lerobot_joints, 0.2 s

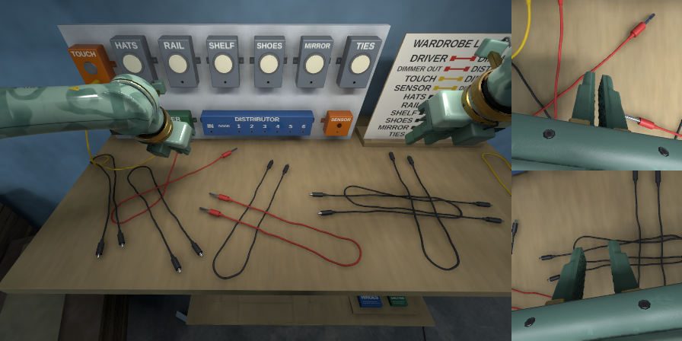R joints 127 68 -109 121 104 -86 80, 508 -312 207, 51 1 -86, 0 -100 -1, 26. L joints 107 42 -106 104 86 -71 77, 590 179 110, 51 -10 -85, -22 -97 -2, 6. Torso joints 312. Base. Head 0 45. Camera 157 1 470, 71 0 -71, 0 -100 0
{"right_j1.pos": 126.7, "right_j2.pos": 68.2, "right_j3.pos": -108.7, "right_j4.pos": 120.9, "right_j5.pos": 103.7, "right_j6.pos": -85.7, "right_j7.pos": 79.6, "right_grip.pos": 24, "left_j1.pos": 107.0, "left_j2.pos": 42.3, "left_j3.pos": -106.0, "left_j4.pos": 104.2, "left_j5.pos": 86.2, "left_j6.pos": -70.8, "left_j7.pos": 76.7, "left_grip.pos": 6, "t1.pos": 312.2, "forward.pos": 0.0, "left.pos": 0.0, "turn_left.pos": 0.0, "pan.pos": 0.1, "tilt.pos": 45.0}

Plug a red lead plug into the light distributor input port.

{"right_j1.pos": 126.7, "right_j2.pos": 68.1, "right_j3.pos": -108.7, "right_j4.pos": 120.8, "right_j5.pos": 103.6, "right_j6.pos": -85.7, "right_j7.pos": 79.5, "right_grip.pos": 24, "left_j1.pos": 103.4, "left_j2.pos": 35.5, "left_j3.pos": -103.1, "left_j4.pos": 94.3, "left_j5.pos": 90.4, "left_j6.pos": -65.9, "left_j7.pos": 60.4, "left_grip.pos": 7, "t1.pos": 312.1, "forward.pos": 0.0, "left.pos": 0.0, "turn_left.pos": 0.0, "pan.pos": 0.1, "tilt.pos": 45.0}
